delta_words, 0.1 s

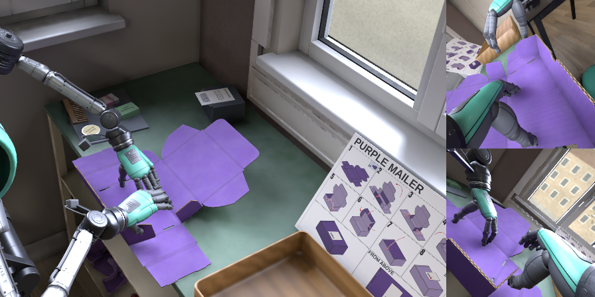R -134 1051 1043, 33 86 40, 53 -52 67, 72, tips 13 2 124, 21 89 125, 4 90 125, -12 90 122, -28 91 109. L -191 1126 1199, 2 100 -2, -70 3 71, 96, tips 16 12 122, 21 -106 124, 4 -107 125, -13 -107 122, -28 -104 102. Base. Camera 1141, 3 62 78, 100 -5 0

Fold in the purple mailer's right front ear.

R left 20 down 7 away 24 tipnear 3 cw 8 tipleft 3 close 4t502503501i500501500r500500500l500501500 L left 6 down 12 away 1 tipleft 1 close 8t503495501m500515502 B500500500
